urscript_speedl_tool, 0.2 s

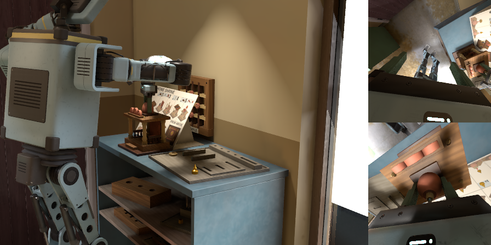R -173 415 2253, 0 100 0, -30 0 95, 54. L -547 190 2415, 0 100 0, 99 0 -17, 110. Base. Camera 610, 0 21 98, 100 0 0

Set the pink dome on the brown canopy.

speedl(in_tool([0.000, 0.000, -0.012, 0.02, 0.01, 0.00]), a=5) # right
rq_move(69) # right
speedl(in_tool([0.000, 0.000, 0.000, 0.00, 0.00, 0.00]), a=5) # left
rq_move(0) # left
set_base([0.000, 0.000, 0.00])
